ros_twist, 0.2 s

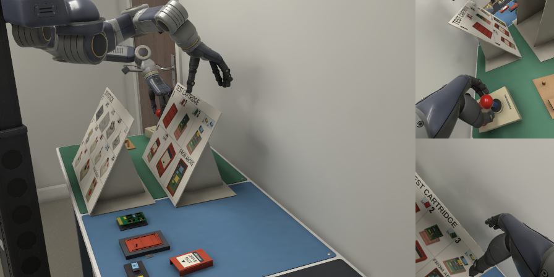R 392 -330 322, 0 0 -100, 100 0 0, 96, tips 15 -12 123, 21 106 124, 4 106 125, -13 107 122, -28 104 102. L 518 164 110, 0 0 -100, -8 100 0, 41, tips 15 -19 124, 24 -74 125, 6 -75 125, -10 -40 62, -22 -40 56. Base. Camera -440 -1483 666, 55 76 -34, 80 -59 -4

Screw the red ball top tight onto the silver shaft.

right_twist: {linear: {x: -0.001, y: 0.002, z: 0.001}, angular: {x: 0.00, y: 0.00, z: 0.00}}
right_gripper: {position: 0.096}
right_thumb: {thumb_x: 0.000, thumb_y: 0.000, thumb_z: 0.000}
right_index: {index_x: 0.000, index_y: 0.000, index_z: 0.000}
right_middle: {middle_x: 0.000, middle_y: 0.000, middle_z: 0.000}
right_ring: {ring_x: 0.000, ring_y: 0.000, ring_z: 0.000}
right_little: {little_x: 0.000, little_y: 0.000, little_z: 0.000}
left_twist: {linear: {x: 0.001, y: 0.003, z: 0.001}, angular: {x: 0.00, y: -0.02, z: 1.61}}
left_gripper: {position: 0.041}
left_thumb: {thumb_x: 0.000, thumb_y: 0.000, thumb_z: 0.000}
left_index: {index_x: 0.000, index_y: 0.000, index_z: 0.000}
left_middle: {middle_x: 0.000, middle_y: 0.000, middle_z: 0.000}
left_ring: {ring_x: 0.000, ring_y: 0.001, ring_z: 0.006}
left_little: {little_x: 0.000, little_y: 0.000, little_z: 0.006}
cmd_vel: {linear: {x: 0.000, y: 0.000}, angular: {z: 0.00}}
